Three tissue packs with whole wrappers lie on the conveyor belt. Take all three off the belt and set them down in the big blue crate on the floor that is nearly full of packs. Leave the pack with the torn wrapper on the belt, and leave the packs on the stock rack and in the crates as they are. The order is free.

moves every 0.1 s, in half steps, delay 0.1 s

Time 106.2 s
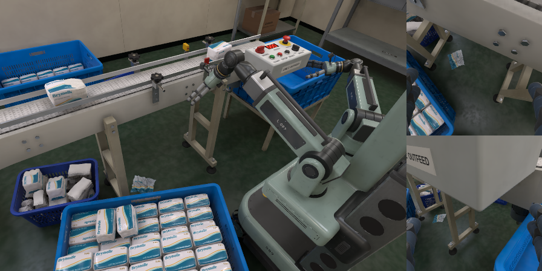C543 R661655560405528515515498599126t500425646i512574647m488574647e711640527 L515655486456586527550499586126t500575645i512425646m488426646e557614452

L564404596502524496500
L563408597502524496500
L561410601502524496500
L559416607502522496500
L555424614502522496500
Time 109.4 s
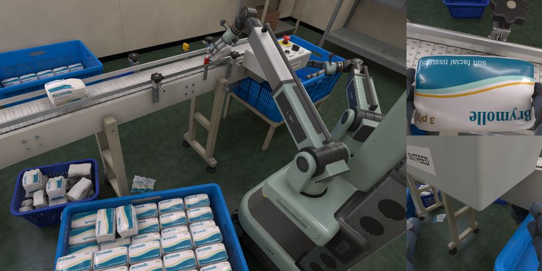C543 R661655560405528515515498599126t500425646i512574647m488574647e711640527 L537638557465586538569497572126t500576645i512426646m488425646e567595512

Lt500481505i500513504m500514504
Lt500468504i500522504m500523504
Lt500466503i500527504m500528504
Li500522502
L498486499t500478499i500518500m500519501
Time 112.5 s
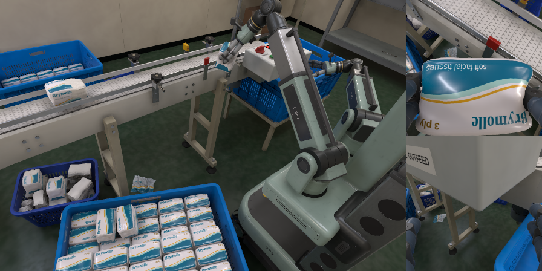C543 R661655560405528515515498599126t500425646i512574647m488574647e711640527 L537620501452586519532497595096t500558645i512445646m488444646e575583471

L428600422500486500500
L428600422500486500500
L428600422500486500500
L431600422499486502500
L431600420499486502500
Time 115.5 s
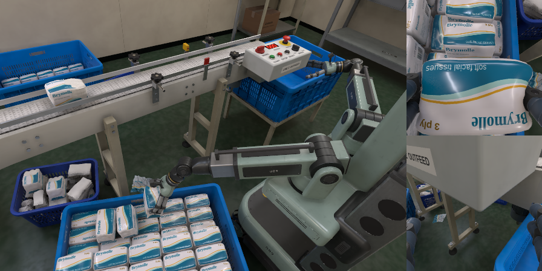C543 R661655560405528515515498599126t500425646i512574647m488574647e711640527 L470738393449586491478497597096t500558645i512445646m488444646e526676397

L497624488
L500608496
L503584499
L502560501
L502536501
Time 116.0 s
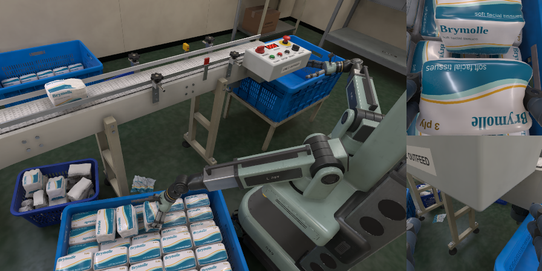C543 R661655560405528515515498599126t500425646i512574647m488574647e711640527 L470762390449586491477497597096t500558645i512445646m488444646e523698395

hold
hold
hold
Li500504501
hold
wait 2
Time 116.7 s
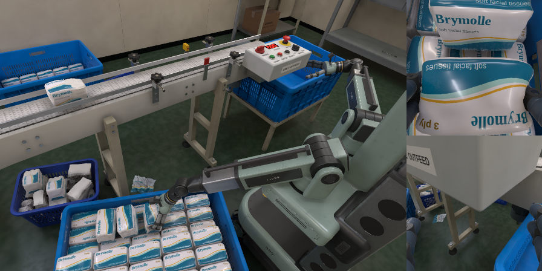C543 R661655560405528515515498599126t500425646i512574647m488574647e711640527 L470764391449586491477497597096t500558645i512444646m488444646e523700395

hold
Lt500495500m500505500
Lt500500502i500500501m500500501
Lt500509502i500490501m500490501
Lt500513501i500487501m500485501
Lt500513500i500485500
Lt500509499i500489499m500490499
Lt500506499i500495499m500493499
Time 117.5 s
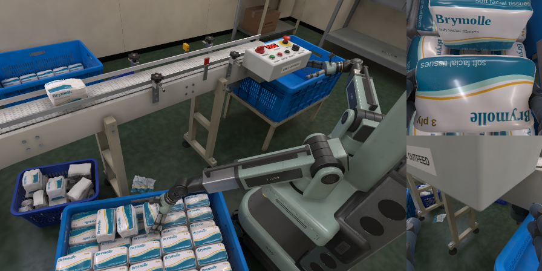C543 R661655560405528515515498599126t500425646i512574647m488574647e711640527 L470764391449586491477497597126t500574646i512427647m488428647e523700395

Li500500499
L500496500t500501499i500502500m500501500
L502474501t500499500m500504501
L506444501
L515406505t500498500
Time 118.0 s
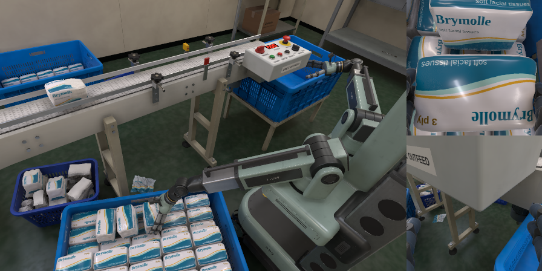C543 R661655560405528515515498599126t500425646i512574647m488574647e711640527 L470762391449586491477497597126t500578644i512426646m488425646e523697395

L523380506t500498501
L533372509
L540380510
L538400509
L533424509
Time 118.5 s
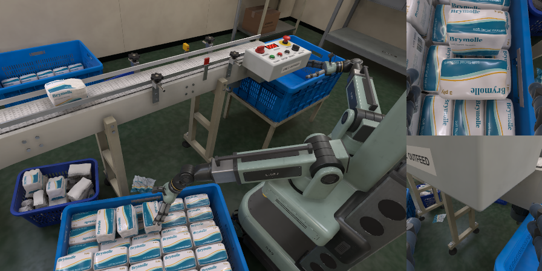C543 R661655560405528515515498599126t500425646i512574647m488574647e711640527 L475742392449586491477497597126t500576645i512426646m488426647e529681396

L522452506
hold
hold
hold
L500498500
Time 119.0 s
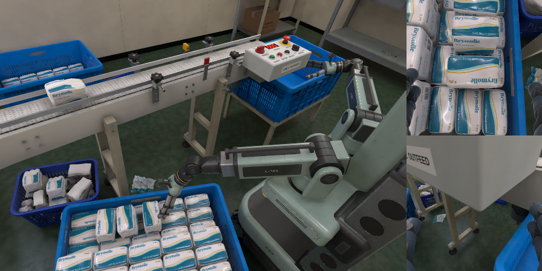C543 R661655560405528515515498599126t500425646i512574647m488574647e711640527 L479732393449586491477497597126t500575645i512426646m488426647e534672396

hold
hold
hold
hold
hold
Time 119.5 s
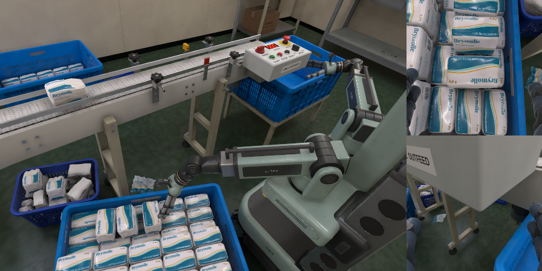C543 R661655560405528515515498599126t500425646i512574647m488574647e711640527 L479732393449586491477497597126t500575645i512426646m488426647e534672396

hold
hold
hold
hold
hold
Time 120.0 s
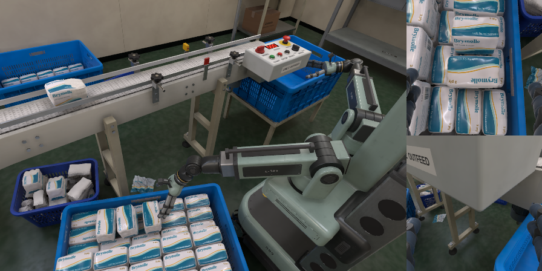C543 R661655560405528515515498599126t500425646i512574647m488574647e711640527 L479732393449586491477497597126t500575645i512426646m488426647e534672396

done
